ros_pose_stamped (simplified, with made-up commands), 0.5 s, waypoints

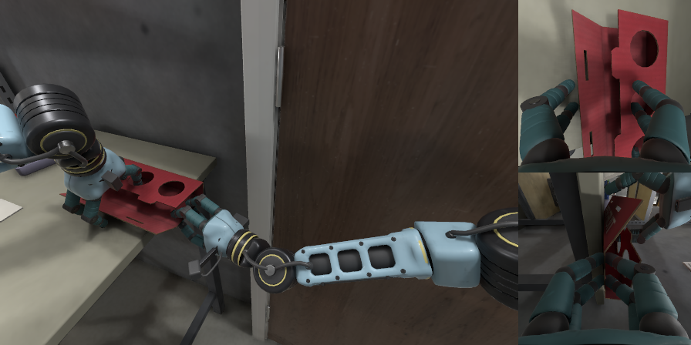R 471 202 3, 47 88 0, 0 0 100, 0, tips 19 -6 130, 19 6 131, -19 6 130, -19 -6 131. L 462 338 36, 35 23 -91, 90 -33 27, 77, tips 18 45 132, 19 -48 131, -19 -48 131, -19 46 132. Base. Head 7 37. Camera 138 12 373, 79 9 -61, 12 -99 0
right_pose: {position: {x: 0.4708, y: 0.2024, z: 0.0029}, orientation: {x: 0.171, y: 0.686, z: 0.685, w: 0.172}}
right_gripper: {position: 0.0000}
right_thumb: {thumb_x: 0.0187, thumb_y: -0.0056, thumb_z: 0.1299}
right_index: {index_x: 0.0186, index_y: 0.0056, index_z: 0.1305}
right_middle: {middle_x: -0.0186, middle_y: 0.0056, middle_z: 0.1302}
right_ring: {ring_x: -0.0186, ring_y: -0.0055, ring_z: 0.1307}
left_pose: {position: {x: 0.4619, y: 0.3378, z: 0.0359}, orientation: {x: 0.787, y: 0.578, z: 0.216, w: 0.012}}
left_gripper: {position: 0.0772}
left_thumb: {thumb_x: 0.0180, thumb_y: 0.0454, thumb_z: 0.1315}
left_index: {index_x: 0.0186, index_y: -0.0479, index_z: 0.1308}
left_middle: {middle_x: -0.0186, middle_y: -0.0479, middle_z: 0.1308}
left_ring: {ring_x: -0.0186, ring_y: 0.0464, ring_z: 0.1316}
base: {forward: 0.0000, left: 0.0000, turn_left: 0.000}
head: {pan: 0.121, tilt: 0.653}

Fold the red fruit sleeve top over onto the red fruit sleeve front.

right_pose: {position: {x: 0.4710, y: 0.2014, z: 0.0028}, orientation: {x: 0.156, y: 0.691, z: 0.689, w: 0.154}}
right_thumb: {thumb_x: 0.0188, thumb_y: 0.0181, thumb_z: 0.1156}
right_index: {index_x: 0.0186, index_y: -0.0336, index_z: 0.0974}
right_middle: {middle_x: -0.0186, middle_y: -0.0295, middle_z: 0.1028}
right_ring: {ring_x: -0.0186, ring_y: 0.0315, ring_z: 0.0990}
left_pose: {position: {x: 0.4774, y: 0.3289, z: 0.0453}, orientation: {x: 0.786, y: 0.593, z: 0.166, w: -0.058}}
left_gripper: {position: 0.0795}
left_thumb: {thumb_x: 0.0181, thumb_y: 0.0470, thumb_z: 0.1318}
left_index: {index_x: 0.0186, index_y: -0.0482, index_z: 0.1307}
left_middle: {middle_x: -0.0186, middle_y: -0.0482, middle_z: 0.1308}
left_ring: {ring_x: -0.0186, ring_y: 0.0474, ring_z: 0.1314}
base: {forward: 0.0000, left: 0.0001, turn_left: 0.000}
